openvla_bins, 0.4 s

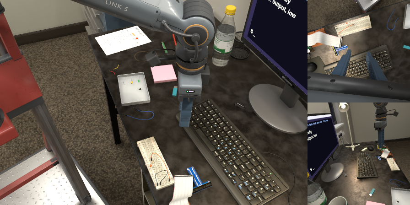R 81 32 745, 0 68 73, 5 -73 68, 46. Camera 750, -1 -68 -73

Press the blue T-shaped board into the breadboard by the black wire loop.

157 196 107 129 88 85 51
